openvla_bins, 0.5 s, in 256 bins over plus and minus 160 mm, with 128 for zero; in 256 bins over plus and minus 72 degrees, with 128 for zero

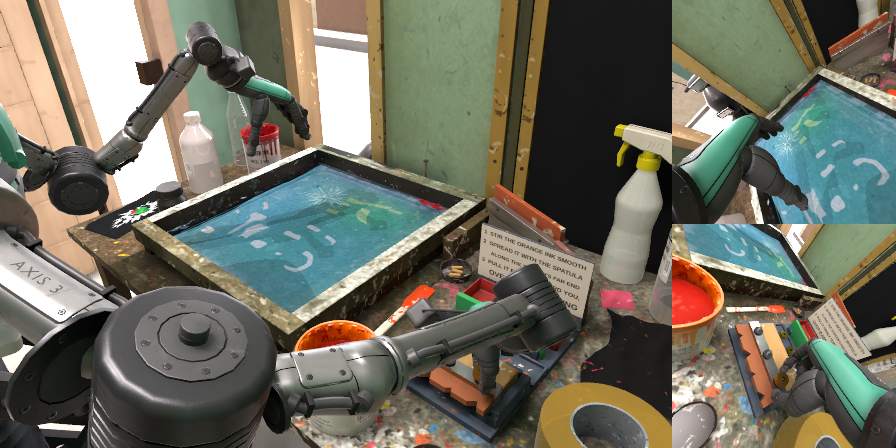R 188 191 675, 6 86 51, 8 -51 85, 15, tips 15 27 124, 17 68 125, 6 45 63, -10 43 56, -22 41 51. L -107 -155 988, 7 86 51, -81 34 -48, 96, tips 15 12 123, 21 -106 124, 4 -106 125, -13 -107 122, -28 -104 102. Base. Camera 597, -7 -86 -51

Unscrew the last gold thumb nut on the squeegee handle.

128 128 128 131 185 163 41 128 128 128 127 128 128 128 127 130 128 127 130 128 127 130 128 128 128 128 128 128 255 128 128 128 128 128 128 128 128 128 128 128 128 128 128 128 128 128 128
